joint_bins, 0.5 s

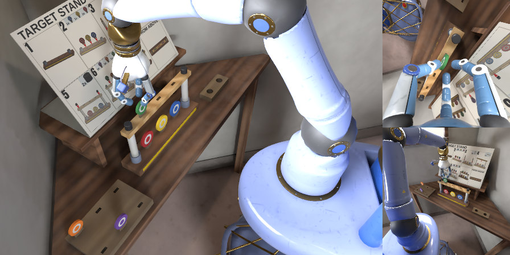R joints -16 25 -38 93 17 67 0, 514 -103 1032, 0 0 -100, 89 -45 0, 25, tips 0 -21 147, 17 11 146, -18 10 147. Torso joints 525. Base. Camera 286 490 1620, 9 -65 -75, -99 -13 -1

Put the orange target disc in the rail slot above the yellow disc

99 145 133 107 135 135 163 45 128 128 128 128 128 128 128 128 128 128 128 128 128
